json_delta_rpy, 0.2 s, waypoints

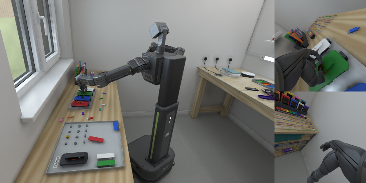R 481 -266 1083, 0 -1 -100, 100 0 0, 81, tips 13 -11 103, 20 90 104, 5 89 105, -8 34 55, -18 33 50. L 517 464 844, 1 0 -100, -84 55 0, 6, tips 9 -25 91, 21 -50 93, 6 -38 60, -8 -34 55, -18 -33 49. Base. Camera -818 1040 1525, 66 -62 -42, -66 -75 8

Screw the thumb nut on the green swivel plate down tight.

{"right": {"position": {"x": 0.2, "y": 0.4, "z": 0.0}, "grip": 0.99, "thumb": {"thumb_x": 0.0, "thumb_y": 0.0, "thumb_z": 0.2}, "middle": {"middle_x": 0.0, "middle_y": 0.2, "middle_z": 0.0}, "ring": {"ring_x": 0.0, "ring_y": 0.3, "ring_z": -0.6}, "little": {"little_x": 0.1, "little_y": 0.1, "little_z": -0.6}}, "left": {"position": {"x": 0.6, "y": 0.4, "z": -1.0}, "grip": 0.00, "thumb": {"thumb_x": -2.2, "thumb_y": -4.3, "thumb_z": -1.0}, "index": {"index_x": 1.2, "index_y": 3.2, "index_z": -1.1}, "middle": {"middle_x": 0.0, "middle_y": 0.0, "middle_z": 0.1}, "ring": {"ring_x": 0.0, "ring_y": 0.0, "ring_z": 0.1}, "little": {"little_x": 0.4, "little_y": 0.0, "little_z": -0.4}}}
